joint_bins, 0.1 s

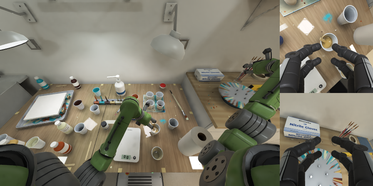R joints 50 37 59 28 47 -81 58, 625 -703 422, 79 -36 -50, -10 -88 47, 22, tips 18 -19 146, 18 19 146, -18 19 146, -18 -19 146. L joints -30 -48 93 74 61 -124 137, 370 -62 169, 10 -41 -91, -56 -77 29, 22, tips 18 19 147, 18 -19 147, -18 -19 146, -18 19 147. Torso joints 653. Base. Head 0 48. Camera 111 -3 748, 67 0 -74, 0 -100 0

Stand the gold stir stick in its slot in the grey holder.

128 128 128 128 128 128 128 43 128 128 128 128 128 128 128 128 128 128 128 128 126 128 127 125 126 130 131 45 128 128 128 128 128 128 128 128 128 128 128 128 128 128 128 128 128 128
